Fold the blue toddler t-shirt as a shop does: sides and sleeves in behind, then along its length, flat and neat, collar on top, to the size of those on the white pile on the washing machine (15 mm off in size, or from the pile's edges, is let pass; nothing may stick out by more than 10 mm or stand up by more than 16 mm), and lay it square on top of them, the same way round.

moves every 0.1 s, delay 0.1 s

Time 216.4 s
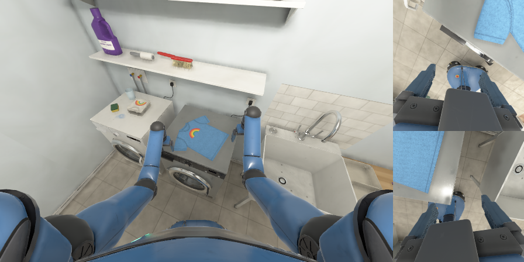C550 R570668376500600500600500501094e561634301 L446691371500600500600500501094e446640291

hold
B501502498
B505509491
B510518482
L498501501 B515527474
B520534467
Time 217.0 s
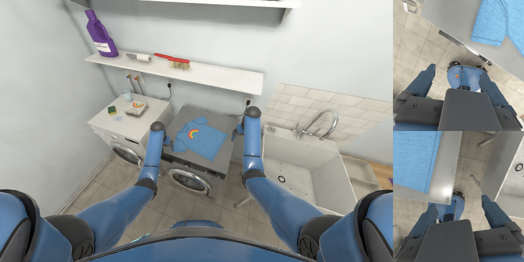C550 R569668376500600500600500501094e560634301 L445691372500600500600500501094e446640291

B524541460
B527547454
B530551449
B533554445
B534556442
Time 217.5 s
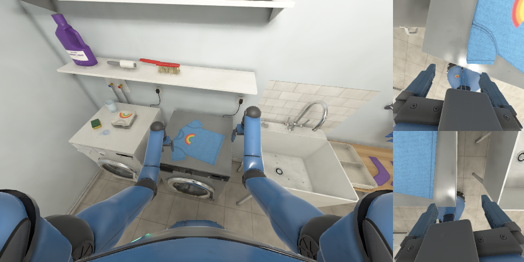C550 R570668376500600500600500501094e562634301 L446691371500600500600500501094e448640289

R500500501 B534557442
B534556443
B534554444
B531551447
B528548452
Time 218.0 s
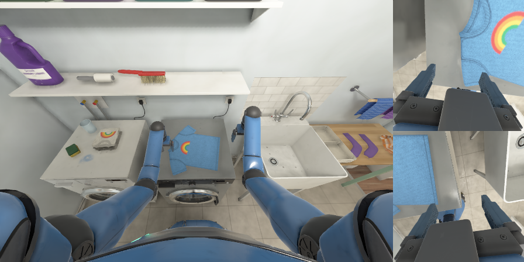C550 R570668376500600500600500501094e563634300 L446691371500600500600500501094e449640289

B525543458
B521536464
B516528471
B511520479
B506512488
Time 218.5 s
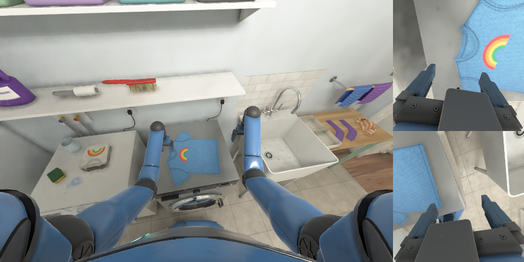C550 R570668376500600500600500501094e562634300 L447692371500600500600500501094e448640290

hold
hold
hold
hold
hold
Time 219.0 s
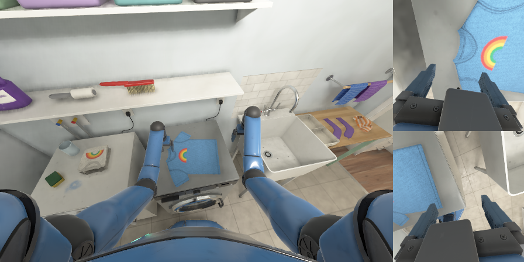C550 R570668376500600500600500501094e560634301 L446691371500600500600500501094e446640292

hold
R495501502500495500500 L500499501500505500500
R493501503500491500496 L501496500500510500496
R493501503500489500500 L502494500500511500500
R492501503500488500493 L502494500500512500493
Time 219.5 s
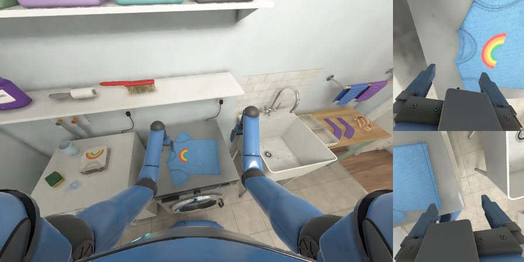C550 R567669377500600500599500512094e560634301 L447690371500600500599500489091e447640292

R491501504500487500500 L502495501500513500500
R489501505500486500500 L502495501500514500497
R489502505500486500497 L502495501500514500500
R489502505500485500494 L501494501500515500500
R489502505500485500500 L502493501500516500500
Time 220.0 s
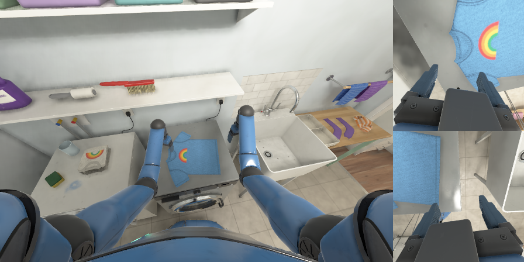C550 R561670380500600500591500541081e558633303 L448687372500600500592500460084e447639292

R488501505500484500497 L503493501500516500494
R488502505500484500500 L502494501500516500500
R488502505501484500497 L502494501500516500497
R488502505501484500500 L502494501500517500500
R488502505500483500497 L502493501500517500497
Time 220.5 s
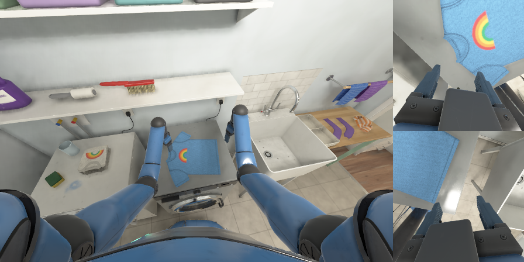C550 R555671383500600500576500564075e555631305 L449684373500600500577500436075e447638294

R488501506500483500500 L502493501500517500500
R487501506500483500497 L502493501500517500497
R488502505500484500500 L502494501500517500500
R488502505500484500497 L503494501500516500497
R488502505500484500500 L502494501500516500500
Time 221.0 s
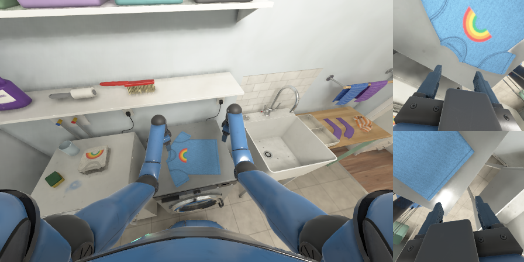C550 R547672386500600500549500587066e552629308 L450680373500600500549500413066e448638295

R488502505500484500497 L502494501500516500497
R489502505500485500500 L502494501500515500500
R489502505500485501500 L502494501500515500500
R489501505500486501500 L502494500500515500500
R490501504500487500495 L502494500500514500495
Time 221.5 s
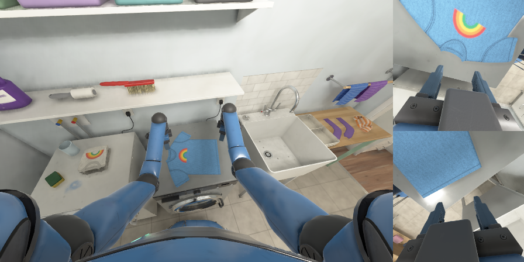C550 R541673389500600500523500597058e549626310 L451677374500600500522500402058e448637296

R491501504501487500500 L501494501500513500500
R491501504501487500500 L501495501500512500500
R491501504500488500500 L502496500500512500500
R492501503500490500500 L502496500500510500500
R495500502500494500500 L501497500500506500500
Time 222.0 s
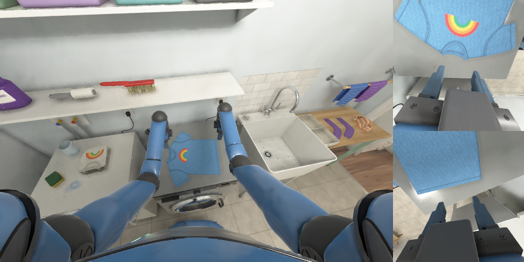C550 R537674391500600500501500600058e547624312 L452674374500600500501500400058e449636297

L500499500
hold
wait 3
R501500499
L501499499
hold
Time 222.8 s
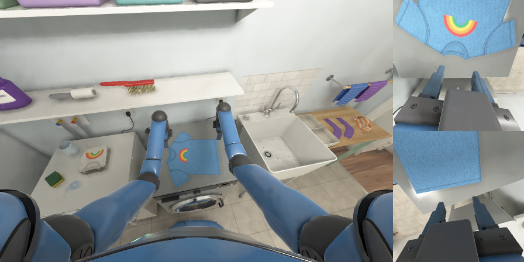C550 R537674391500600500500500600058e546624312 L452674374500600500500500400058e449636297

hold
R500499499
hold
R500501500 L500502500
R500506500e500506500 L500506500e500506500
R500512500e500513500 L500512500e500513501
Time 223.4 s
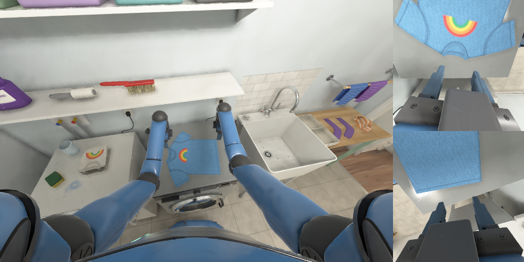C550 R537675391500600500500500600058e546624312 L452675374500600500500500400058e449635297

R500518500e500519500 L500517500e500518501
R500522500e500521499 L500522500e500520500
R500525500e500521499 L500525500e500521499
R500522500e500521500 L500523500e500520499
R500521500e500521500 L500521499e500520500
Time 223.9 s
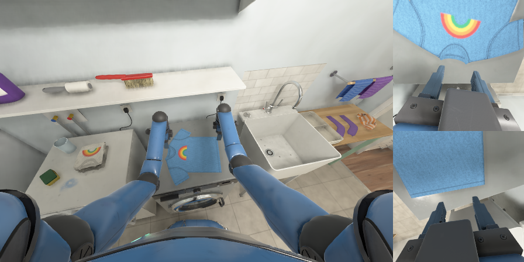C550 R537676391500600500500500600058e546623312 L452676374500600500500500400058e449635297

R500520499e500521500 L500520499e500521500
R500520499e500521500 L500520499e500521500
R500520500e500521500 L500520500e500520500
R500520500e500521500 L500520500e500520500
R500519500e500521500 L500519500e500520501
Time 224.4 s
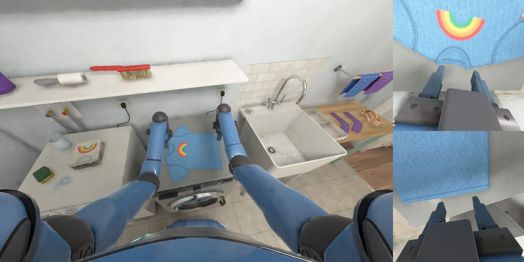C550 R537676391500600500500500600058e546625312 L452676374500600500500500400058e449637297

R500520500e500521500 L500520500e500520500
R500520500e500520500 L500520500e500520500
R500518499e500520500 L500518499e500520500
R500519499e500520500 L500519499e500520500
R500518500e500520500 L500518500e500520501
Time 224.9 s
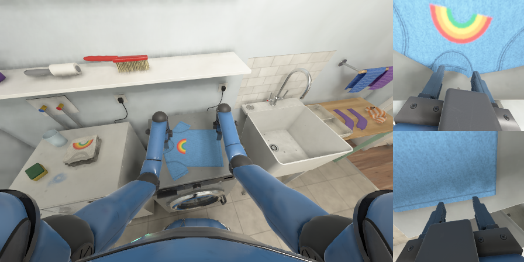C550 R537676391500600500500500600058e546624312 L452676374500600500500500400058e449635297

R500514500e500520501 L500514500e500519502
R500507500e500513500 L500507500e500512502
hold
hold
R500500499
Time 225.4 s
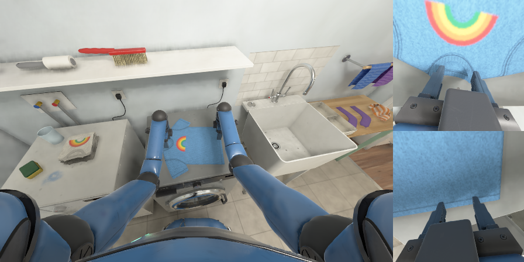C550 R537674391500600500500500600058e546624312 L452674374500600500500500400058e449636297

hold
hold
R500501502 L500501504
R500502503 L500501509
R500502504 L501502514
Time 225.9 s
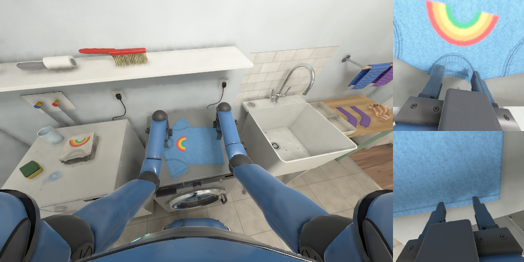C550 R537674392500600500500500600058e546624313 L452675376500600500500500400058e449635299

R500503506 L501503518
R500504508 L502504522
R500504508 L501504524
R500505508 L501504525
R500504509 L501504526
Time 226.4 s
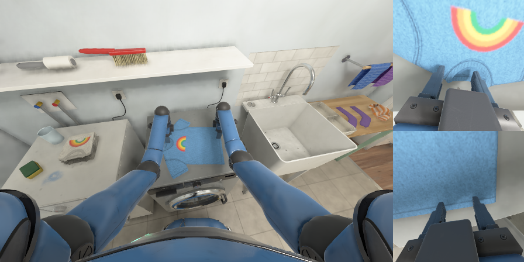C550 R537677396500600500500500600058e546620316 L453677390500600499500499400058e449627309

R500504508 L502503523
R500503507 L502503520
R501503504 L501502515
R500501503 L500501510
R500500502 L500500505
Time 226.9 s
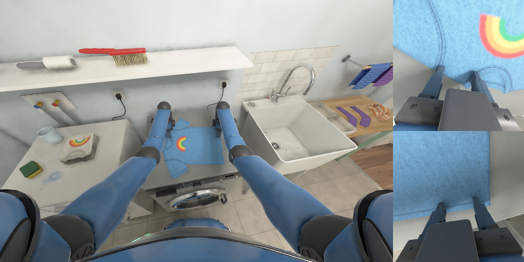C550 R537679399500600500500500600058e546616320 L453679398500600500500500400058e450617318

hold
R500500499 L500500500
L500500500
hold
R500500500
R500501500 L500501500
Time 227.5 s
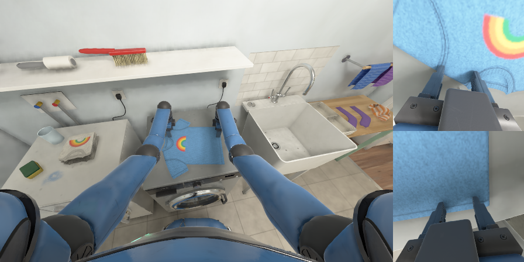C550 R537679399500600500500500600058e546616320 L453679399500600500500500400058e450616319

R500502500 L500503500
R500503500 L500503500
R500503499 L500503499
R500503499 L500503499
R500503500500500500497 L500503499500500500497
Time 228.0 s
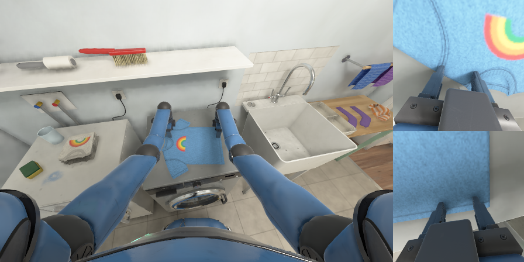C550 R537680399500600500500500600058e546615320 L453680399500600500500500400058e450616319

R500502500 L500503500
R500503500 L500504500
hold
hold
R500503500 L500504500
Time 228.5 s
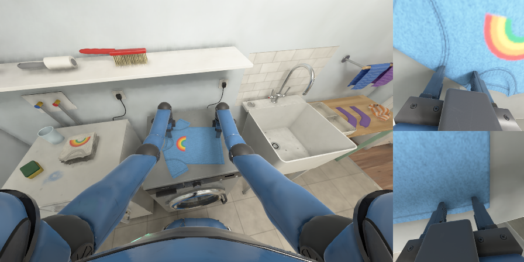C550 R537681400500600500500500600055e546615321 L453681399500600500500500400055e450615320

hold
hold
R500504500
hold
hold
R500503500500500500492 L500505500500500500492
hold
R500504500 L500504500
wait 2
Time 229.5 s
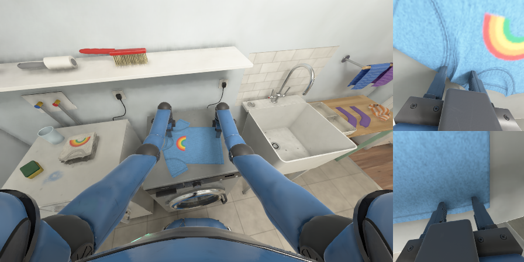C550 R537681400500600500500500600047e546615321 L453681399500600500500500400047e450615320

hold
R500503500500500500496 L500504500500500500496
hold
R500504500
hold
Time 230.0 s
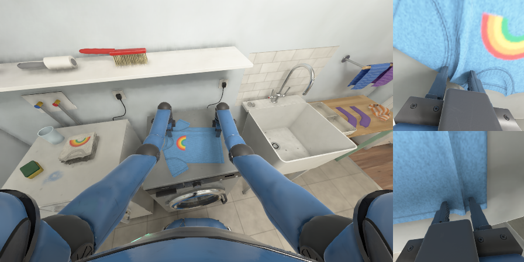C550 R537681400500600501500499600044e546615320 L453681399500600500500500400043e450616320

R500504500500500500494 L500504500500500500494
hold
hold
R500503500
R500503500499500500495 L500505501500500500495
R500504501
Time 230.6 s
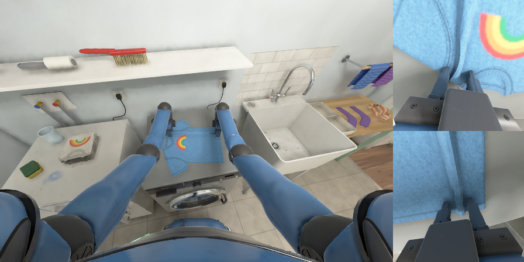C550 R537681400500600500500500600033e546615321 L453681399500600500500500400033e450615320

L500504500
hold
R500504500500500500495 L500504500500500500495
hold
R500503500
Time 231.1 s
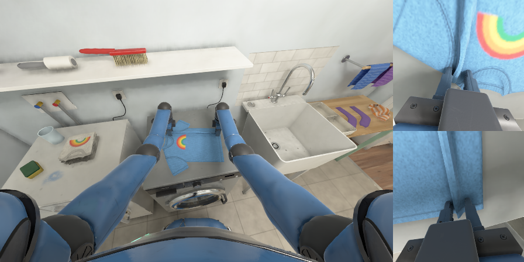C550 R537681400500600500500500600028e546615321 L453681399500600500500500400028e450616320

hold
R500504500500500500494 L500504500500500500494
hold
hold
hold
R501504500499500500495 L500504500499500500495
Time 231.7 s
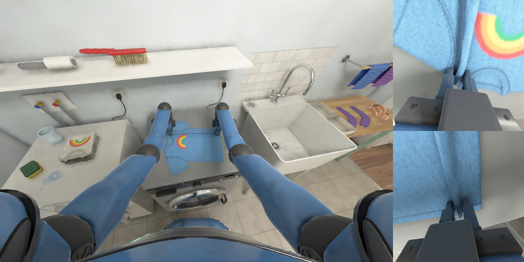C550 R537681400500600501500499600018e546615321 L453681399500600500500500400017e450616320

hold
L500504501
hold
R500504500500500500495 L500504500500500500495
hold
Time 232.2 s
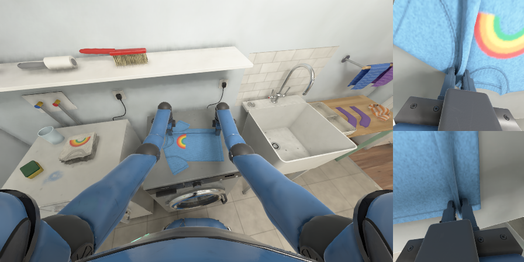C550 R537681400500600501500499600013e546615321 L453681399500600500500500400013e450615320

hold
hold
R500504500500500500494 L500505500500500500494
R500504500500500500494 L500505500500500500494
hold
hold
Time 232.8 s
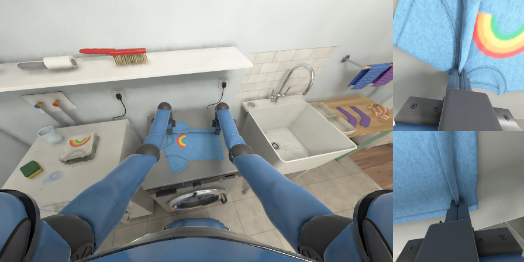C550 R537681400500600501500499600005e546615321 L453681399500600500500500400005e450615320

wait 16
R500505500
hold
R500504500
hold
hold
hold
hold
hold
hold
hold
hold
R500505500
hold
R500504500
hold
hold
hold
hold
hold
hold
hold
hold
R500505500
hold
R500504500
L500506500
hold
L500505500
hold
hold
R500505500
hold
R500504500
hold
hold
hold
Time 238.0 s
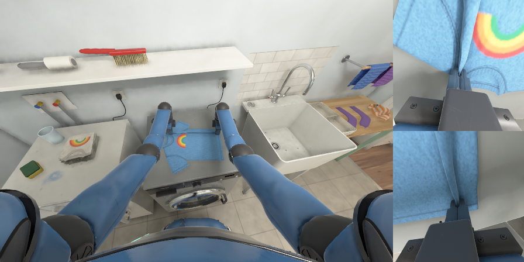C550 R537681400500600501500499600005e546615321 L453681399500600500500500400005e450615320

R501501499 L500501499501500500500
R501497497501500500500 L500498497502500500500
R502492496503500500500 L501493496504500500500
R502487495504500500500 L502488495505500500500
R502484494505500500500 L502484494505500500500
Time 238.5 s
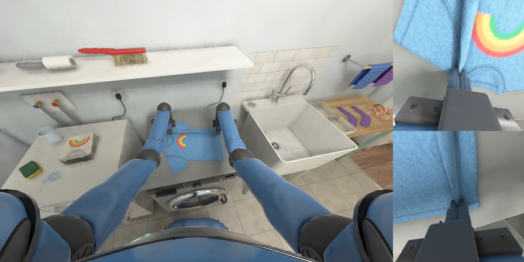C550 R537677397500600504500496600005e547621315 L454678397500600505500505400004e450622314

R502483493506500500500 L502483493506500500500
R502483493507500500500 L502482493507500500500
R503481493507500500500 L501481493507500500500
R503479493507500500500 L501479493507500500500
R503477493508500500500 L502478492508500500500
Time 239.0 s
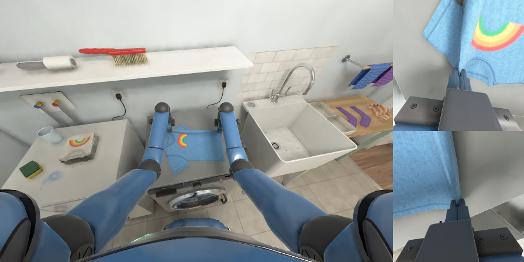C550 R539667394500598518500482598005e548629307 L455667394500598518500518402004e450630306

R503476493509500500500 L503476493509500500500
R503475493509500500500 L502475493509500500500
R503474493510500500500 L502474493509500500500
R502473494510499500500 L502473494510500500500
R502473495510499499500 L502472495510500500500
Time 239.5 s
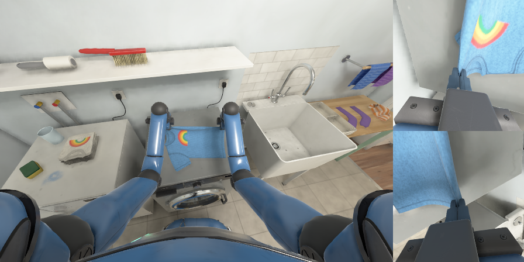C550 R540651390499593537499463593005e548635299 L456651390500593538500538407004e451635298

R502472496510500499500 L502472496510500500500
R502472497510500500500 L502472497511500500500
R502471498511500500500 L502472497511500500500
R502471499511500500500 L502471498510500500500
R501471500510500500500 L501471500510500500500
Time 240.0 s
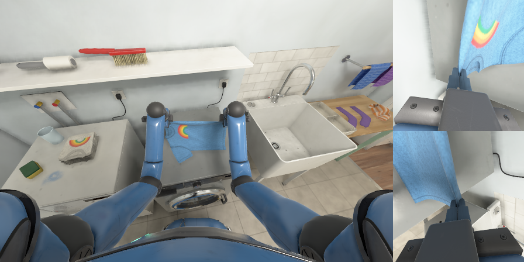C550 R541635389500583555499445583005e549638296 L457635388500583555500555417004e451638295

R501472501510500500500 L501472502510500500500
R501473502510500500500 L501473502510500500500
R501474503510500500500 L501473503510500500500
R501474503510500500500 L501474503510500500500
R501475504509500500500 L501475503510500500500
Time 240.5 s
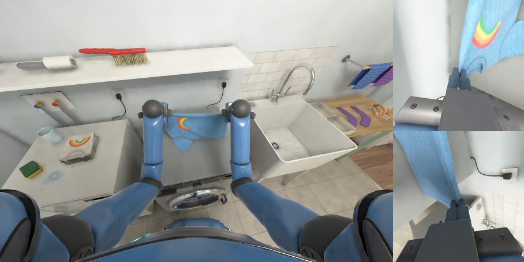C550 R542622390499573568500432573005e549638296 L458622389500573569500569427004e452638295

R501476504509500500500 L500477503508500500500
R500478504507500500500 L500478504506500500500
R500480504505500500500 L500479504505500499500
R500482504 L500482504
R500483503 L500484504501500500500
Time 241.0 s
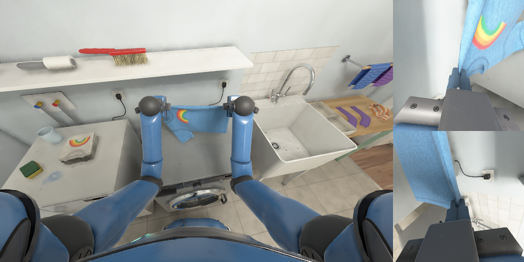C550 R542609393499565576500424565005e548635299 L458609392500565576500576435004e452636298

R500485503 L500485503
R501487503 L500487502
R501489502 L500488502
R500491501 L500491502
R500495501 L500495501
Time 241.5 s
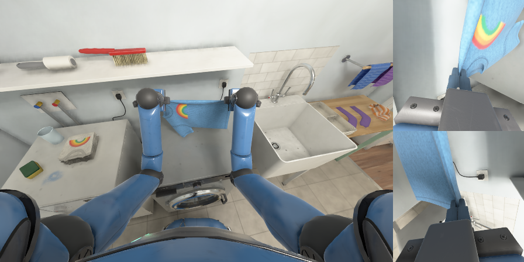C550 R542604394499565576500424565005e548631304 L458604393500565576500576435004e453632303

hold
hold
hold
hold
hold
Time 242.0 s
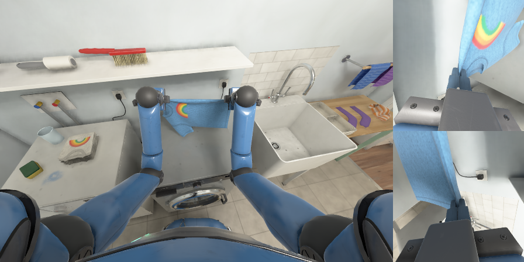C550 R542603394499565576500424565005e548631305 L458603393500565576500576435004e453631303

hold
hold
hold
hold
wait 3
B498501505
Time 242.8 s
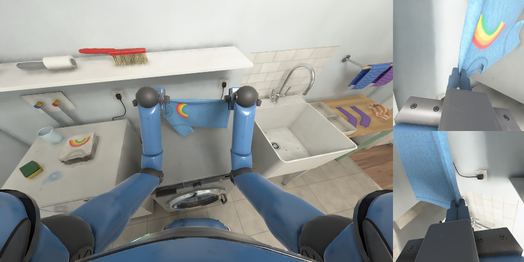C550 R542603394499565576500424565005e548631305 L458603393500565576500576435004e453631303

B494507519
B488515537
B484521549
B483522551
B486519543
